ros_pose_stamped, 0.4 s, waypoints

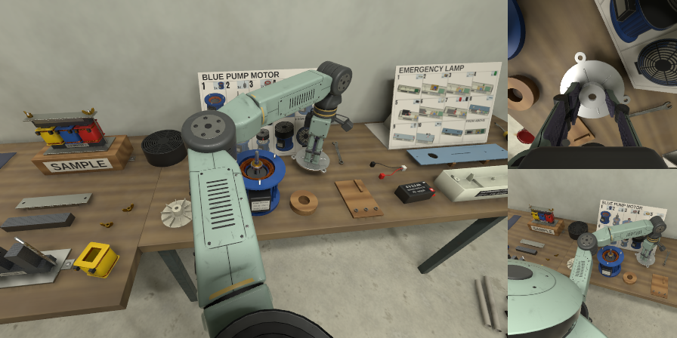R 820 -53 69, 0 0 -100, 98 -20 0, 42. Base. Camera 237 18 514, 71 16 -68, 22 -98 0
pose: {position: {x: 0.8202, y: -0.0529, z: 0.0691}, orientation: {x: -0.775, y: -0.632, z: -0.003, w: 0.001}}
gripper: {position: 0.0425}
base: {forward: 0.0000, left: 0.0000, turn_left: 0.000}

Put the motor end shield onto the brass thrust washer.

pose: {position: {x: 0.7577, y: 0.0060, z: 0.1896}, orientation: {x: -0.816, y: -0.578, z: 0.000, w: 0.000}}
gripper: {position: 0.0338}
